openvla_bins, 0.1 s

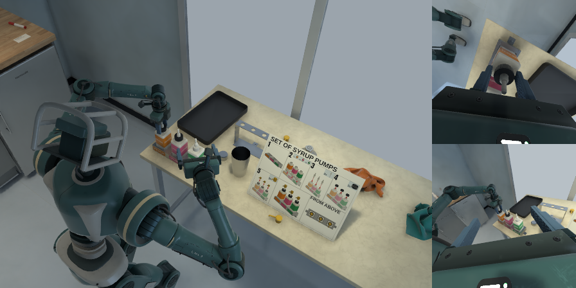R -68 21 1302, -21 -55 81, 98 -12 17, 110. L -254 -77 1786, -2 68 74, 38 -68 63, 49. Base. Camera 1420, 1 -67 -74

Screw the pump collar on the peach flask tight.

128 128 128 128 128 128 255 128 128 128 128 128 128 114 128 128 128
